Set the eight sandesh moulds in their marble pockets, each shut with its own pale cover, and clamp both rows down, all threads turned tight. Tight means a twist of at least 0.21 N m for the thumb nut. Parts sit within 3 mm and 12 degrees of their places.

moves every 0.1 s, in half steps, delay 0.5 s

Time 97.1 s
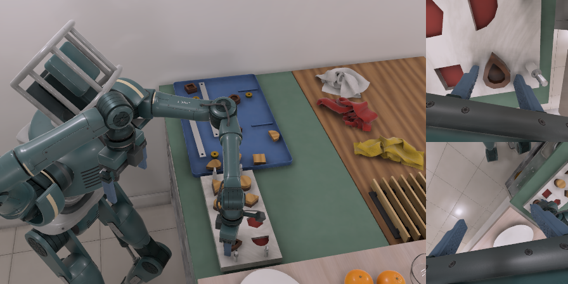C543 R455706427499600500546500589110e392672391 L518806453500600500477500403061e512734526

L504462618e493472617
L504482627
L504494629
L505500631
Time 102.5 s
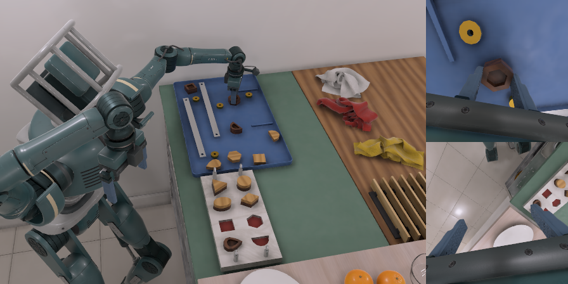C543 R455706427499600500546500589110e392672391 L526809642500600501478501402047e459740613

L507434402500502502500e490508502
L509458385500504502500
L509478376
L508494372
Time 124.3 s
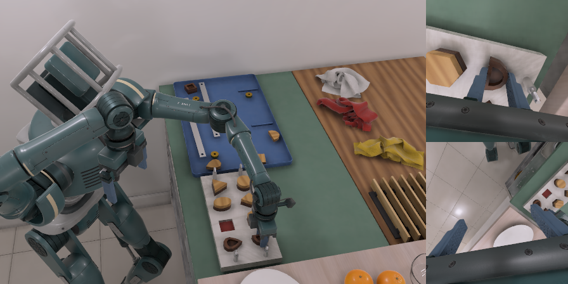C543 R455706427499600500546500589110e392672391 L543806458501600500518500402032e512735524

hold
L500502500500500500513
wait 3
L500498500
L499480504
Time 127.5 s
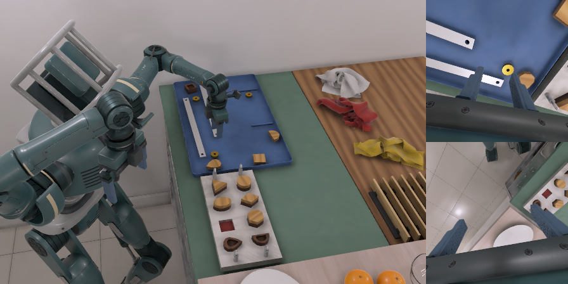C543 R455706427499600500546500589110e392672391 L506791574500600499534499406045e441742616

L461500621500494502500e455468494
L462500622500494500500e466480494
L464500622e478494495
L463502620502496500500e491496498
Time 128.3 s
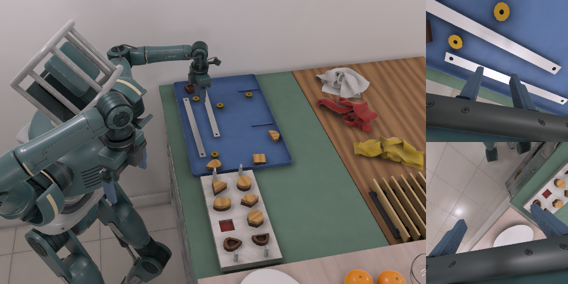C543 R455706427499600500546500589110e392672391 L487791629499600499541499409045e415741613

L485552555e521518503
L494548526
L500530508
hold
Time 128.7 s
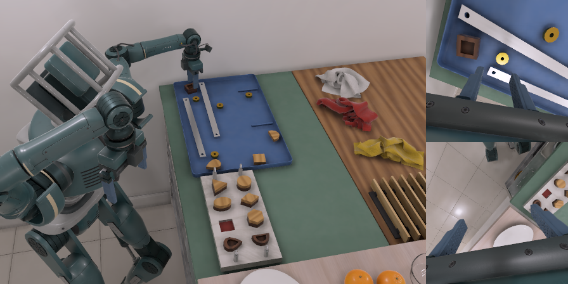C543 R455706427499600500546500589110e392672391 L480794652499600499544500410045e417741614

hold
L502500500
hold
L502500500500500500512
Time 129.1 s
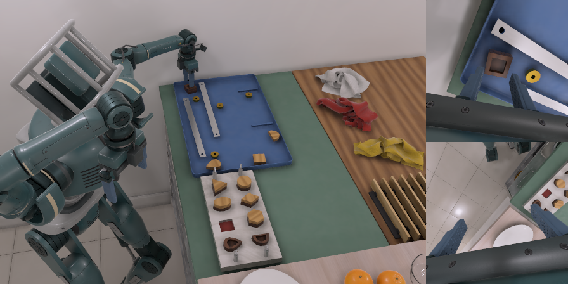C543 R455706427499600500546500589110e392671391 L476804662499600499545500411045e420744614

hold
hold
hold
L502502500
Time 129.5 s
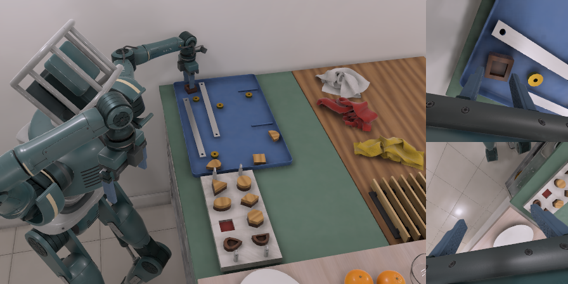C543 R455706427499600500546500589110e392672391 L477804662500600500545500411045e420744614

L507506502500500502500
L511510502500502502500
L508512500
L502514501
L498516500
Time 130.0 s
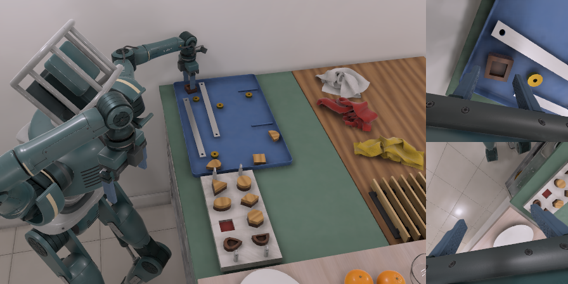C543 R455706427499600500546500589110e392671391 L477804662500600500545500411057e420744614

L500514500
L500512500
L500508500
hold
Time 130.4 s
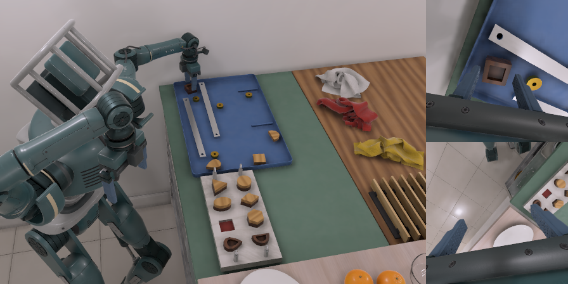C543 R455706427499600500546500589110e392671391 L478806662499600500544501410057e422744614

hold
L500500500500500500476
hold
hold
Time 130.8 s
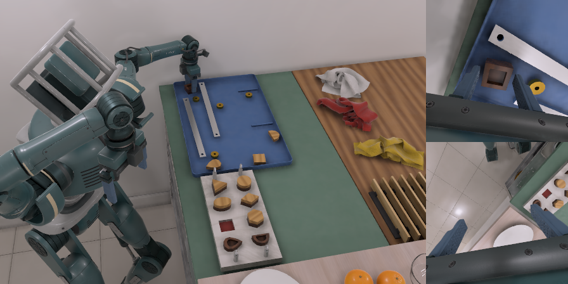C543 R455706427499600500546500589110e392671391 L478809662499600500544501410057e422745614

hold
L500498500
L501480498
L502456493
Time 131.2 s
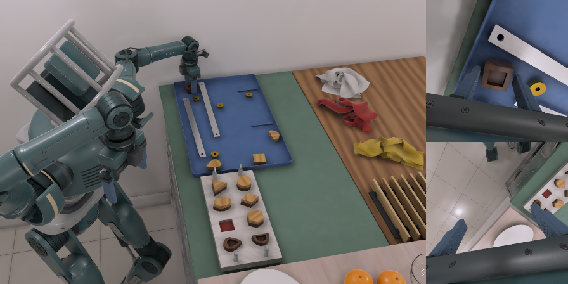C543 R455706427499600500546500589110e392671391 L478809662499600500544501410047e422745614

L506430474e486480501
L515412451498502500500e481478498
L525422424498504500500
L531444400500504500500
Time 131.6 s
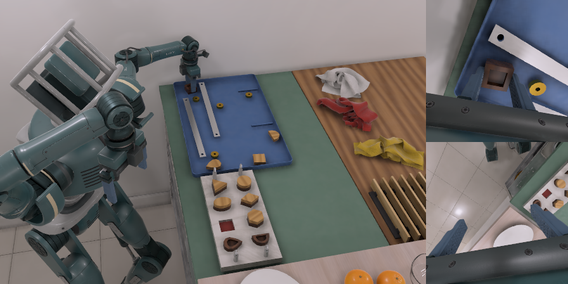C543 R455706427499600500546500589110e392671391 L479806662499600500544501410043e422744614

L536468386500506500500
L539484379498506500500e500504500
L538496378498506500500e509510502
L538500376498504500500e524508505
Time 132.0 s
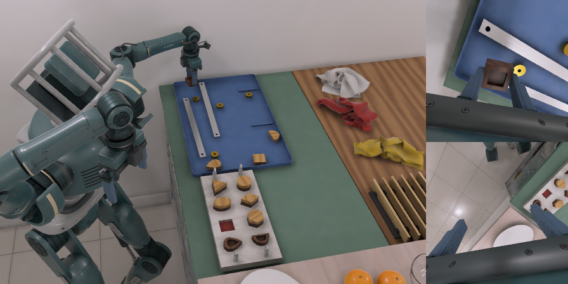C543 R455706427499600500546500589110e392671391 L482791652499600500543501410043e418739614

L538500378498504500500e531500507
L538500376498506500500e543500508
L534502377498506500500e551502508
L534500377498506500500e563502507
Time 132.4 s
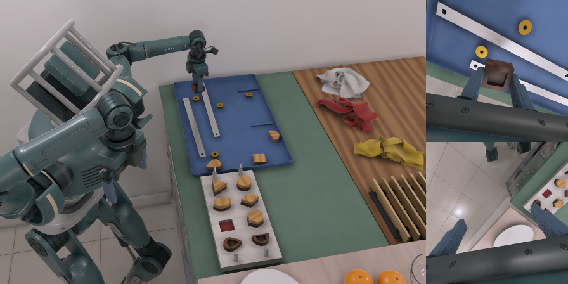C543 R455706427499600500546500589110e392672391 L490787627499600501540501408043e417739614

L534500377498506500500
L534500377
L530500377500504500500
L528500378500506500500
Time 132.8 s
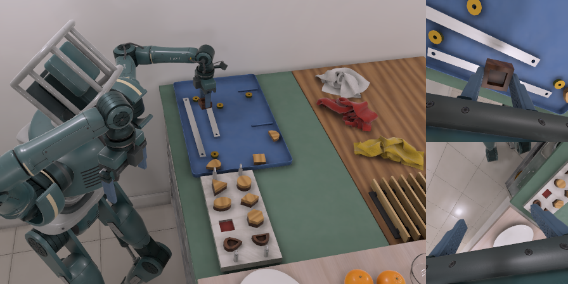C543 R455706427499600500546500589110e392672391 L498787601499600501536501407043e426739616

L527500374498506500500
L525500375498506499500
L523500375
L521500375500504500500
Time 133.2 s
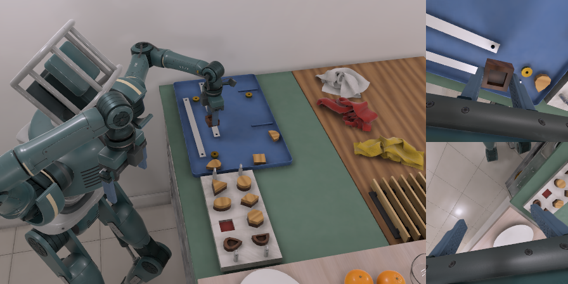C543 R455706427499600500546500589110e392672391 L506787571499600501532501405043e444737616

L519498376500506500500
L517498374500506498500e606486419
L514500373498504499500e597480409
L513500373498504500500e589484400
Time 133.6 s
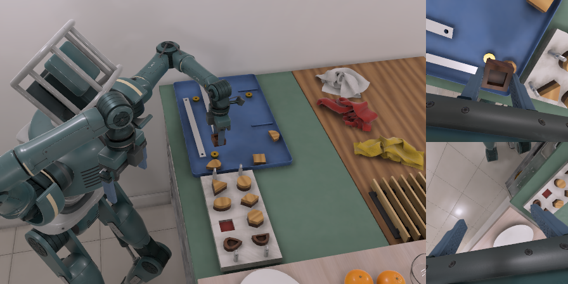C543 R455706427499600500546500589110e392672391 L510787547500600500529500404043e469734609

L509500374500506500500e579490392
L507502375500506498500e567492387
L507510375498506499500e555496386
L505520377
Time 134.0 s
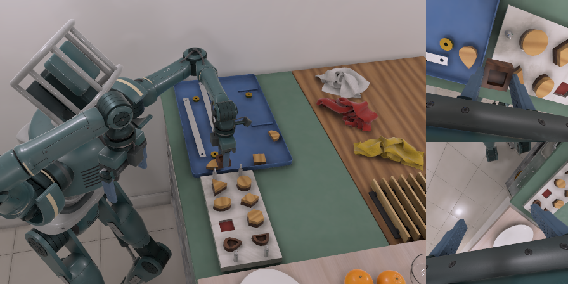C543 R455706427499600500546500589110e392672391 L514787520500600500525500403043e493730591

L503538392498504499500
L503554417500504498500
L502556448
L503548477498502500500
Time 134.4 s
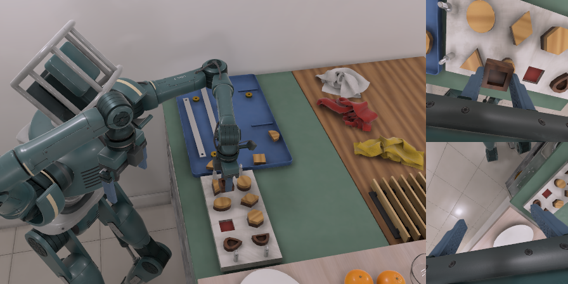C543 R455706427499600500546500589110e392672391 L516788493500600500521500402043e508729567

L503530495
hold
hold
L500500502
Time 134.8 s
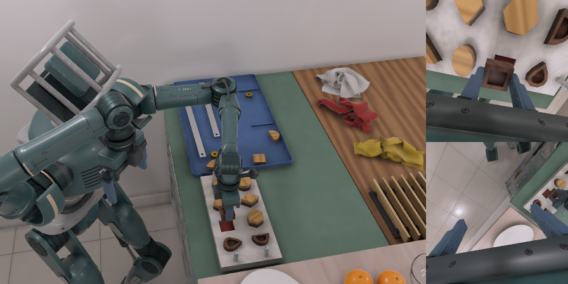C543 R455706426499600500546500589110e392672391 L516798474500600500519500402043e513733548

hold
L500502500
L500506498
L499508496
L500508498
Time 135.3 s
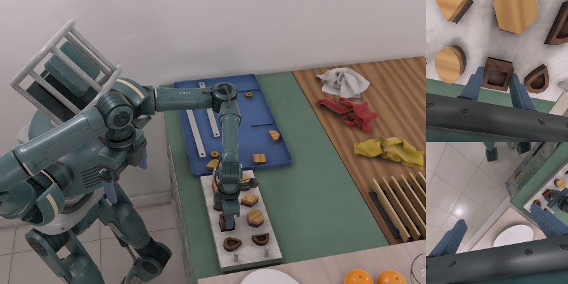C543 R455706427499600500546500589110e392672391 L517802473499600499518499402043e513735547

L500508500
L500508500
L500508500
L500508500
L500508500
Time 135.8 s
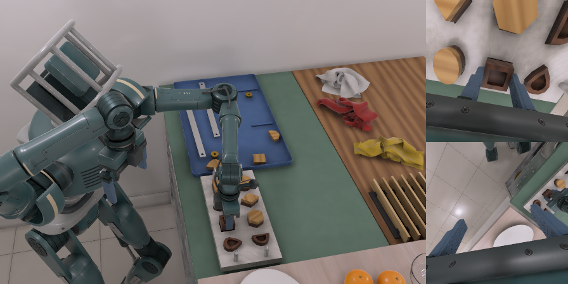C543 R455706427499600500546500589110e392672391 L516803473499600499518499402043e513736547

L500508500
L500506500
hold
hold
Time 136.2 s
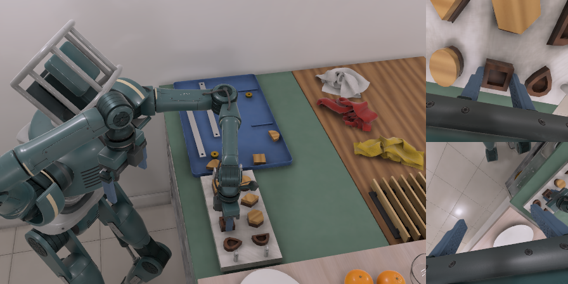C543 R455706427499600500546500589110e392672391 L516805473499600499518499402043e513737547

L500502500500500500514
hold
hold
hold
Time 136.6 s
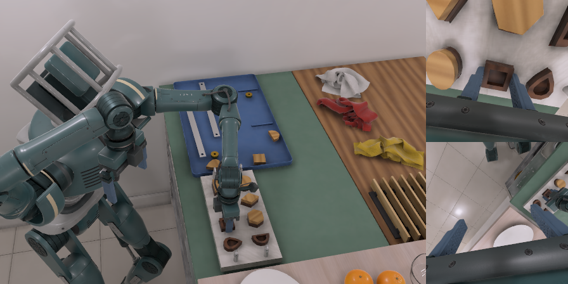C543 R455706427499600500546500589110e392672391 L516806473500600499518499402043e513737546

L500490502
L502470508
L510448522500506500500
L521436551500520500500
L531438577500538500500
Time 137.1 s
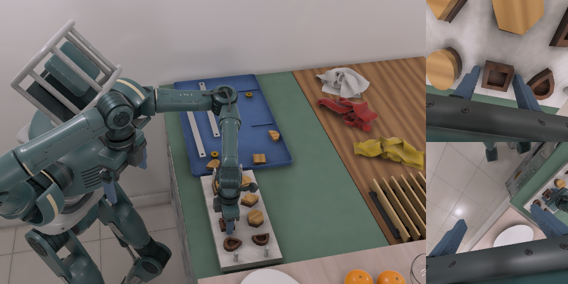C543 R455706427499600500546500589110e392672391 L516806473500600499518499402057e513737546

L540458597500556500500e476474588
L544476607500566500500
L543490611500570500500
L546496612500572500500
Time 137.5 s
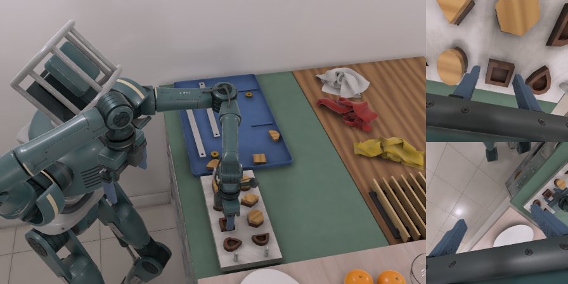C543 R455706426499600500546500589110e392672391 L519797478500600499512499401057e512733553

L546500612502572500500
L546502612501572498500
L545502610500572498500
L546506612500572500500
